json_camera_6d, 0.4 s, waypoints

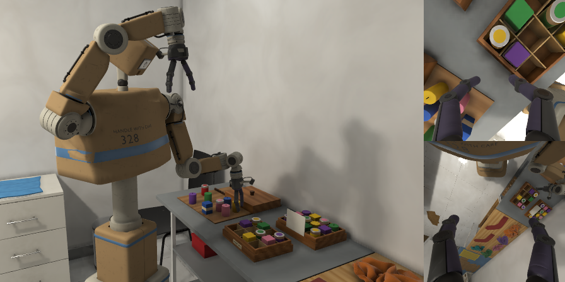R -106 -188 1232, 11 98 14, 50 -18 85, 126, tips 0 -74 146, 0 74 147. L 137 319 1711, 12 98 15, -30 19 -93, 52, tips 0 35 146, 0 -34 146. Base. Camera 781, 1 -98 -21
{"right": {"position": [-0.106, -0.188, 1.232], "rotation": [-0.862, 0.022, 0.507, 0.495, -0.175, 0.851], "gripper": 0.126, "thumb": [0.000, -0.074, 0.146], "index": [0.000, 0.074, 0.147]}, "left": {"position": [0.137, 0.319, 1.711], "rotation": [0.945, -0.068, -0.321, -0.304, 0.186, -0.934], "gripper": 0.052, "thumb": [0.000, 0.035, 0.146], "index": [0.000, -0.034, 0.146]}, "base": [0.000, 0.000, 0.000]}

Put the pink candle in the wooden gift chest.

{"right": {"position": [-0.106, -0.188, 1.232], "rotation": [-0.862, 0.022, 0.506, 0.495, -0.175, 0.851], "gripper": 0.126, "thumb": [0.000, -0.074, 0.146], "index": [0.000, 0.074, 0.147]}, "left": {"position": [0.077, 0.304, 1.844], "rotation": [0.945, -0.063, -0.322, -0.305, 0.191, -0.933], "gripper": 0.053, "thumb": [0.000, 0.035, 0.146], "index": [0.000, -0.034, 0.146]}, "base": [0.000, 0.000, 0.000]}
